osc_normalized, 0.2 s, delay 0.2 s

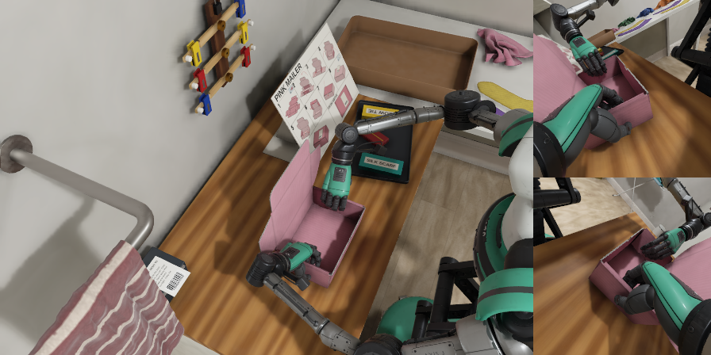R 459 -148 49, 0 1 -100, -14 99 1, 4, tips 15 38 124, 21 58 124, 4 55 125, -12 51 120, -28 56 109. L 470 85 40, -31 -12 -94, 16 97 -18, 29, tips 16 -27 123, 21 -70 125, 4 -72 125, -12 -71 121, -27 -70 109. Base. Camera 323 652 1195, 26 -56 -79, -93 -38 -4

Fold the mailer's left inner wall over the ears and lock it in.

[0.000, 0.000, 0.000, 0.000, 0.000, 0.000, 1.00, 0.000, 0.000, 0.000, 0.000, 0.000, 0.000, 0.000, 0.000, 0.000, 0.000, 0.000, 0.000, 0.000, 0.000, 0.000, 0.000, 0.000, 0.000, -0.005, 0.010, -0.005, 0.78, -0.005, -0.020, -0.007, 0.001, 0.006, 0.001, 0.000, 0.013, 0.002, 0.000, 0.000, 0.000, 0.000, 0.010, 0.000, 0.000, 0.000, 0.000]
